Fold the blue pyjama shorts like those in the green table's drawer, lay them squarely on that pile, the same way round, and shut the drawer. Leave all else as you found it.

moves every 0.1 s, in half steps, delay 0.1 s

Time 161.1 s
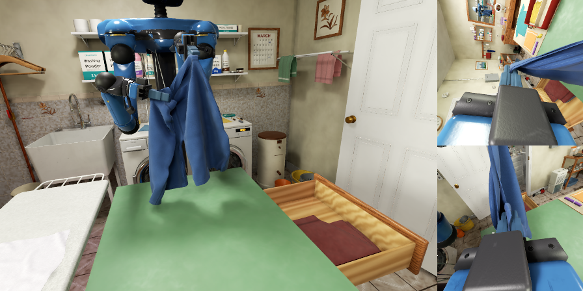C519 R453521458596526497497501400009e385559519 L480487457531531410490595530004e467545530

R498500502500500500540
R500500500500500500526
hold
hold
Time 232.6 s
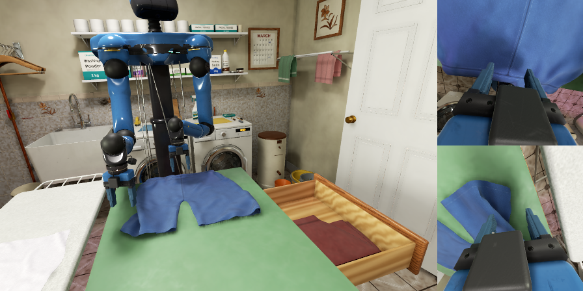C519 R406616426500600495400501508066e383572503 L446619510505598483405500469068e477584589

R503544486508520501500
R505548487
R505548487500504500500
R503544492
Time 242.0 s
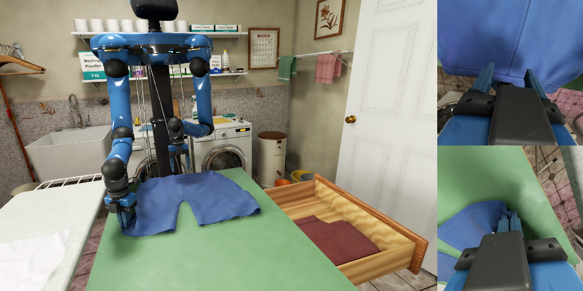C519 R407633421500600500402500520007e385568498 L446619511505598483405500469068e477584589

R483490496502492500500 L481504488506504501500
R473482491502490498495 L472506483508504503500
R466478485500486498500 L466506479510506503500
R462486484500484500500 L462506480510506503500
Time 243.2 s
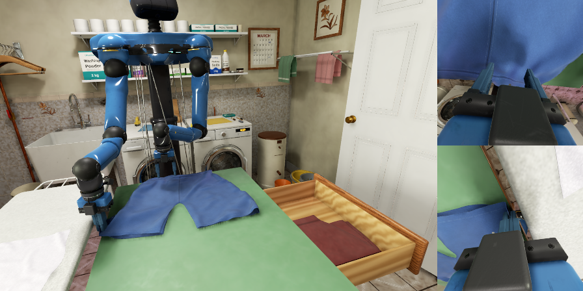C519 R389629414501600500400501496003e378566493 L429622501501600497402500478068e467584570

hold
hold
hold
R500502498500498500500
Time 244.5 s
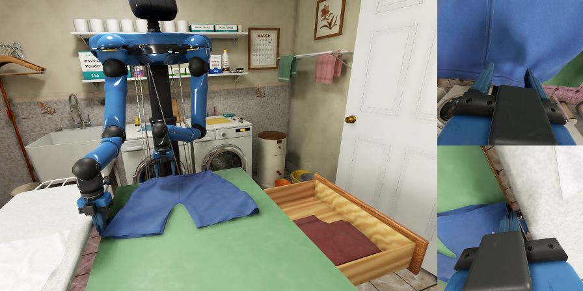C519 R390629413500600500400500495003e377565492 L427622501500600497402500478068e464584570

R522500496 B495490500
R524500496 B494489500
R526498497 L500500500 B494488500
R528498497500500500500 B494487500
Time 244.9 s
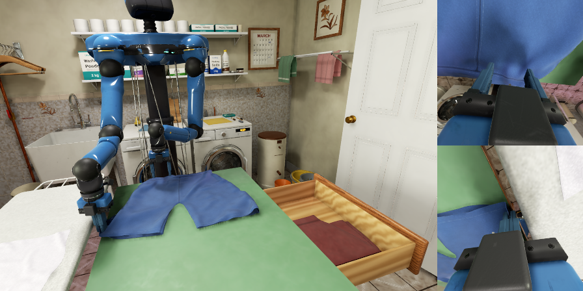C519 R390629413500600500400500495003e374564491 L422622502501600497402500478068e459584571

R530500495 B493487500
R530500495 B493486500
R530498497 B493486500
R530498495 B493486500
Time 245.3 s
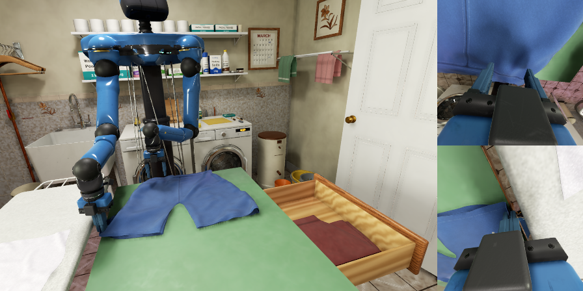C519 R390629413500600500400500496003e370561490 L415622503501600497402500478068e452584572

R530500495 B494487500
R530500497 B494487500
R528500495 B494488500
R524500498 B494489500
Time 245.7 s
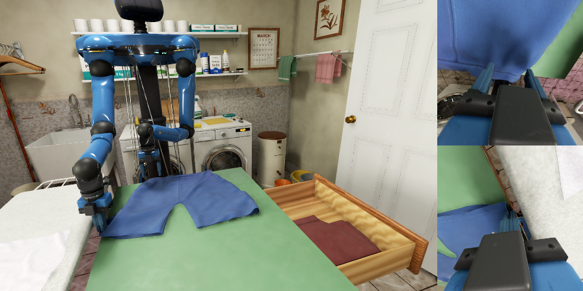C519 R390629413500600500400500496003e367559489 L408622504501600497402500478068e446584573

R522498498 B495490500
R518498496 B496492500
R514498497 B497493500
R512500499 B498495500
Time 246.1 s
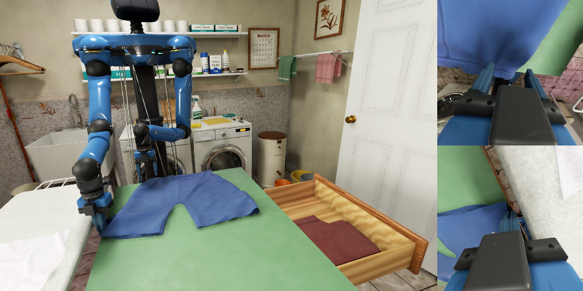C519 R390629413500600500400500496003e366557488 L404622504501600497402500478068e442584574

R508500499 B498496500
R504500500
hold
R500498500
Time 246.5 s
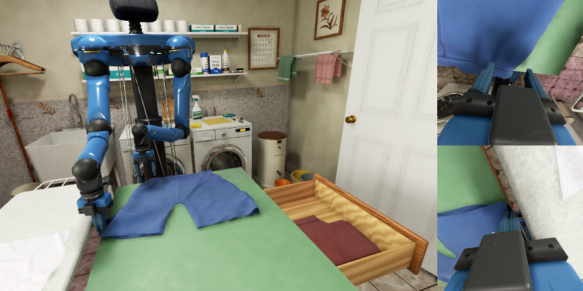C519 R390629414500600500400500496003e365556488 L403622505501600497402500478068e440584574

hold
hold
hold
L498510502500502500500
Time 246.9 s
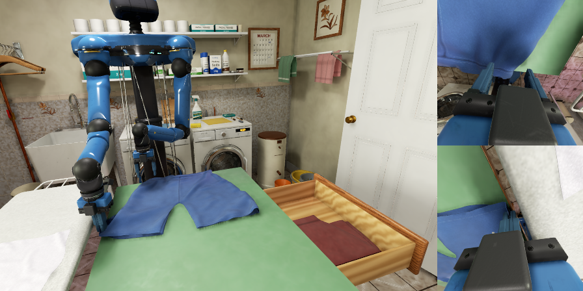C519 R390629413500600500400500496003e365556488 L403622505500600497402500478068e440584574

L498522502502504500500
L498532504504506500500
L498538504504508502500
L498536504502508502500
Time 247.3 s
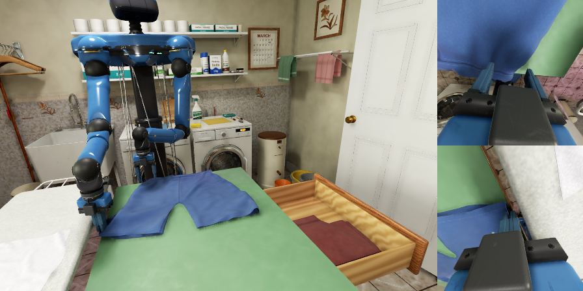C519 R390629413500600500400500496003e365556488 L403629505500600499401500483068e441584574

L498526502502506500500
L498512502
L500502500
hold
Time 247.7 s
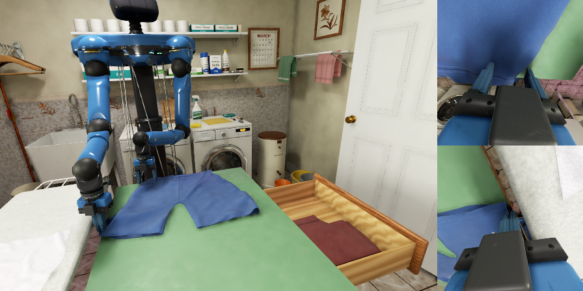C519 R390629413500600500400500496003e365556488 L403633506500600500401500485068e441584575

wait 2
L500500500
L500502500
L500504500
L500504500
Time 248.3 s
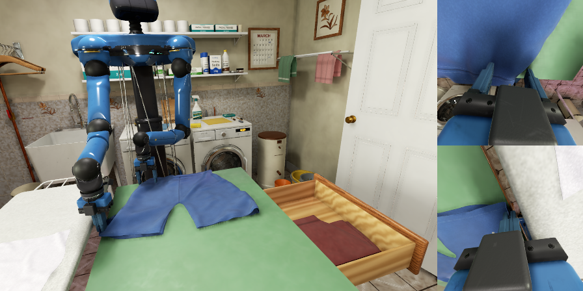C519 R390629413500600500400500496003e365556488 L403633506500600500401500485068e441584575

L500504502
hold
L498502500500500500491
hold
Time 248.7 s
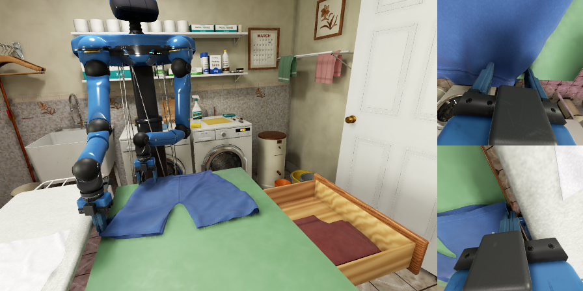C519 R390629413500600500400500496003e365556488 L403634506500600500401500485068e441584575

hold
hold
hold
hold
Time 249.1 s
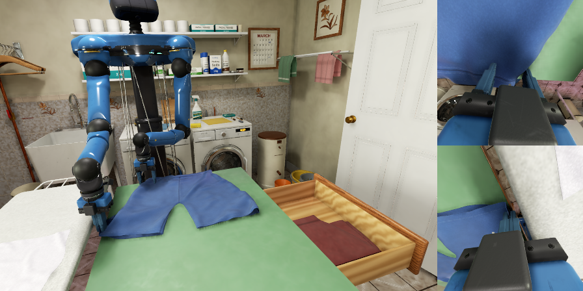C519 R390629413500600500400500496003e365556488 L403634506501600500401501485059e441584575

L500502500500500502490
L500502500500500502490
hold
L500504500
L500504500500500500490
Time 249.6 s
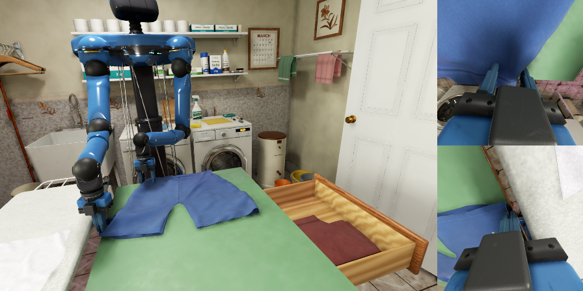C519 R390629413500600500400500496003e365556488 L403634506500600500401500485050e441584575

L500504500500500500490
L498502500500500502503
hold
L498504500498500500491
L498504500498500500490
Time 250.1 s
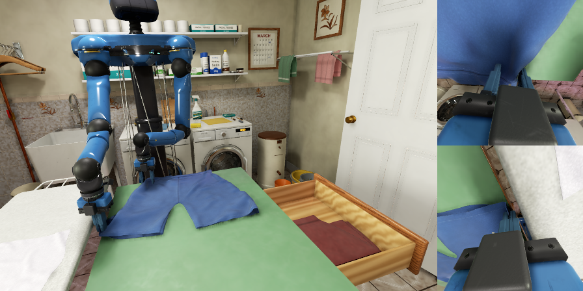C519 R390629413500600500400500496003e365556488 L403634506500600501401500485040e441584575

L500504500500500502490
L500504500500500502490
hold
hold
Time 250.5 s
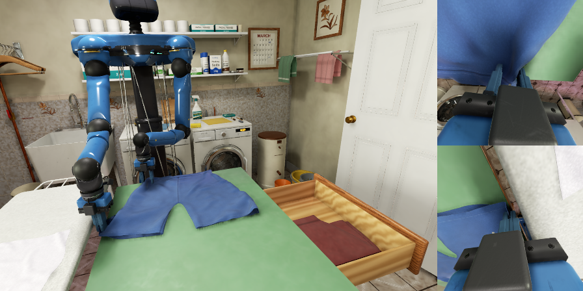C519 R390629414500600500400500496003e365556488 L403634506500600500401500485032e441584575

L500504502500500500490
L500504502500500500490
L500504502500500500490
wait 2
L500502500500500502500
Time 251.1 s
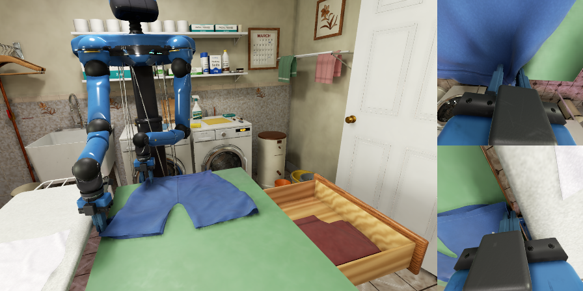C519 R390629413500600500400500496003e365556488 L403634506501600500401501485023e441584575

L500504500500500502490
L500504500500500502490
L498504500500500500503
hold
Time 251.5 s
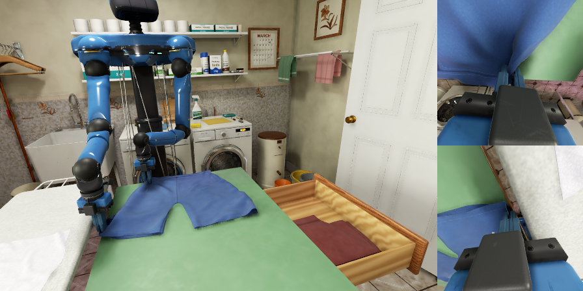C519 R390629413500600500400500496003e365556488 L403634506500600500401500486013e441584575

R500500500 L498504500500500502495
hold
L500504502500500500500
hold
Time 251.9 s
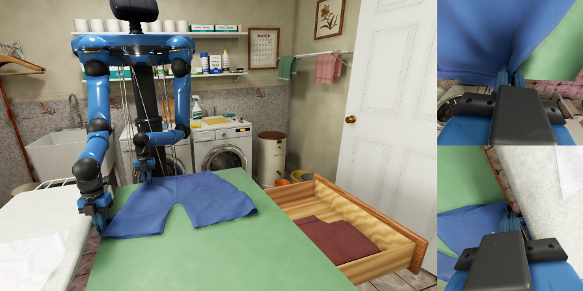C519 R390629414500600500400500496003e365556488 L403634506500600500401500485009e441584575

L500504502500500500495
L500504502500500500495
hold
L500504500
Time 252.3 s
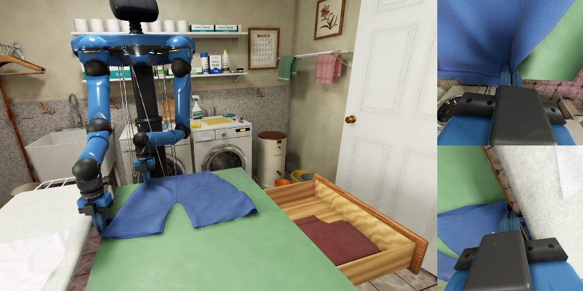C519 R390629414500600500400500496003e365556488 L403634506500600500401500485006e441584575

hold
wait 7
R502486500496498500500 L502494502498500504500
R504472502490498499500 L502482502497500506500
R506456503486498499500 L504470502493500511500
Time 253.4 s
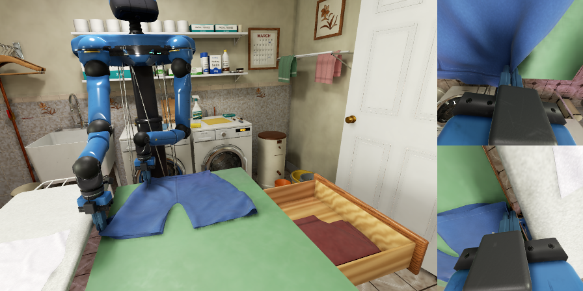C519 R390626413501600497400500495003e364559491 L403632506498600499401498485006e442584576

R509444505482498500500 L506462503491500513500
R513440505480498498500 L506460503491500513500
R517444504480496498500 L508462503491502513500
R520446502482494500500 L510466503491502513500
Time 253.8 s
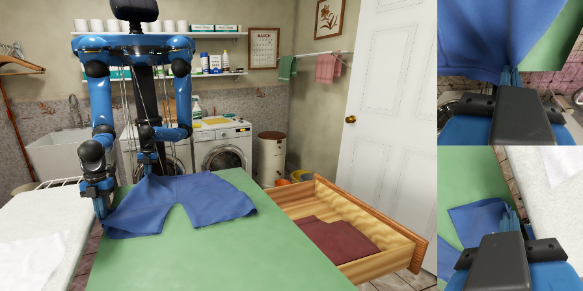C519 R393613414502598482400501493003e364566499 L404623506488599492402487487006e445584581

R522446504486494499500 L512470503491500513500
R527446505488494499500 L514470503491498515500
R531446507490494499500 L517472504491498515500
R535446507490492499500 L518474504491500513500
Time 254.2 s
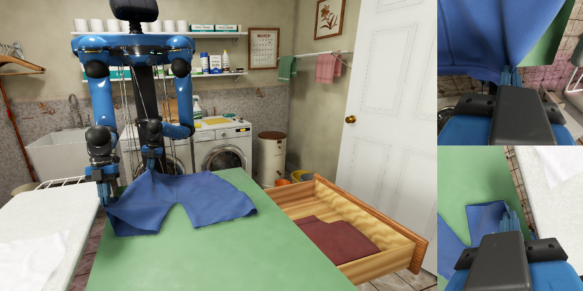C519 R399601415504596472401500488003e366567502 L408617507477596485404475487006e447585587

R537448506488492499500 L519476506491500515500
R539454508488494497500 L521476506489500515500
R539458510490494497500 L523478506489500513500
R541462510492494499500 L523482506491500513500
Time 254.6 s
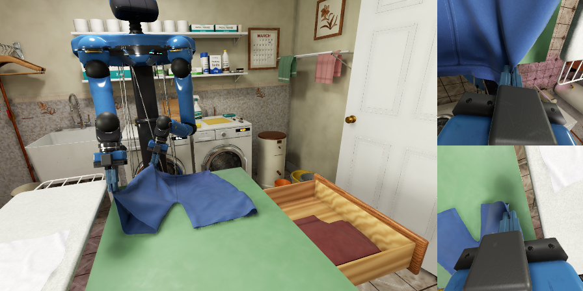C519 R408591417507593464401500483003e369567504 L412611508467592478407464490006e449584594

R545462508492494499500 L523482506493500511500
R547464509492494499500 L525482506493500509500
R549464511492494499500 L529482507493500509500
R553464511494494497500 L529484507495500509500
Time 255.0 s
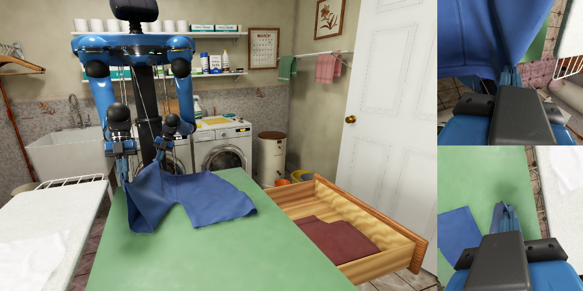C519 R418583419509591459402500479003e374565504 L418608509460587473410456492006e448583600

R555466511494496497500 L529484507495500509500
R555472513494496499500 L531486507493500509500
R555474513492494499500 L531486507493498509500
R557478512492494499500 L531488507493498507500
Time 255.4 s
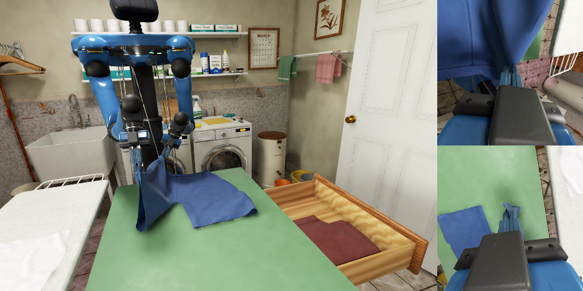C519 R430576422512588455403500475003e380563504 L425604511454583469414450494006e444582604

R557480511494494497500 L531492509495500507500
R557486511494494497500 L529494507495500509500
R557494512494496499500 L531496507495500509500
R557496512494496499500 L531498509495500507500
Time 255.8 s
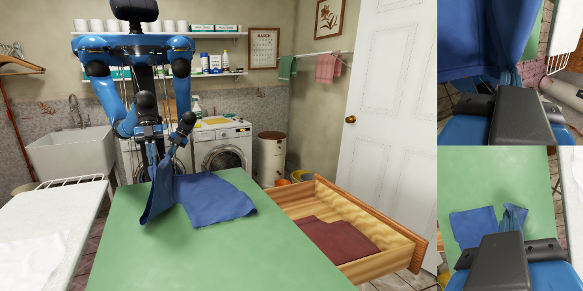C519 R443573425515586451404500472003e387560505 L432603512449578465417444496006e440582606

R555498513496496498500 L531500509496500504500
R555500513498496498500 L531500507498500504500
R557500512498494498500 L531500507498500504500
R557502512496494498500 L531500507498500504500
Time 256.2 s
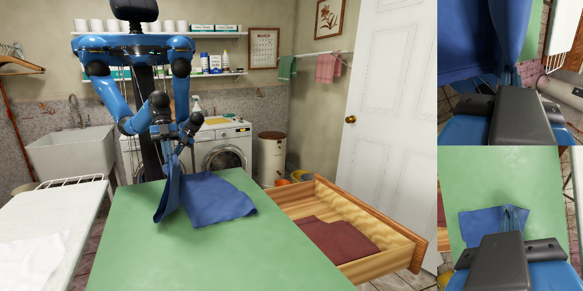C519 R456574427517585449405500469003e393556506 L439603514446576463419441498006e437582604

R559504512496496498500 L531502507496500504500
R559506512496496498500 L533504509496500504500
R559506512498496498500 L533504509498500504500
R560510514498496498500 L531506507498500504500
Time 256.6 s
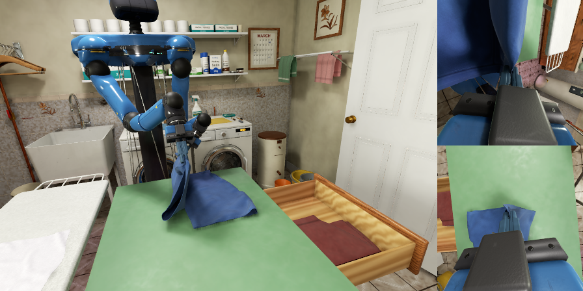C519 R470575430519583448406500466003e399552507 L446604516443573461421438499006e435582601

R557512512496496498500 L531508507496500504500
R547512509496496498500 L525506506
R533508507498496498500 L517504504
R517504504 L508502503500500500500
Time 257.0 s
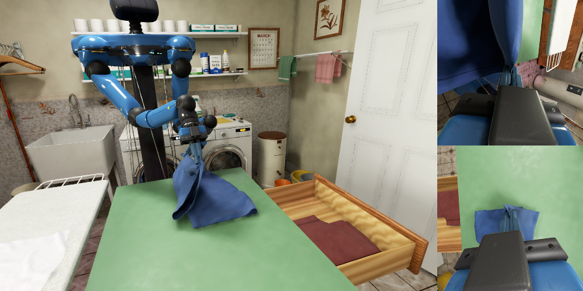C519 R480578432521582447407500464003e404547508 L452605517442571460423436500006e434583598

hold
hold
hold
hold
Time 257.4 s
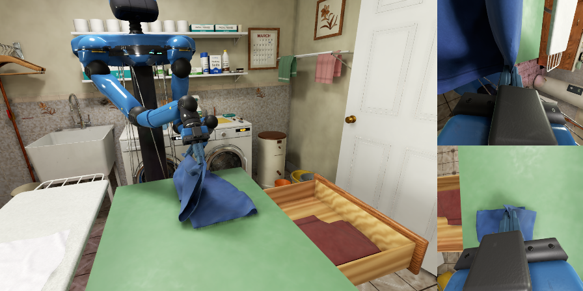C519 R481578432521582447407500463003e404547508 L452605517442571460423436500006e434583598

hold
hold
hold
hold
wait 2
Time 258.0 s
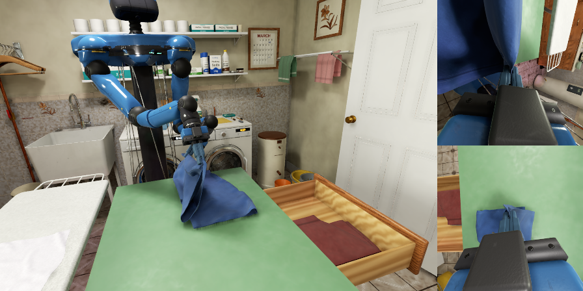C519 R481578432521582447407500463003e404547508 L452605517442571460423436500006e434583598

hold
hold
hold
hold
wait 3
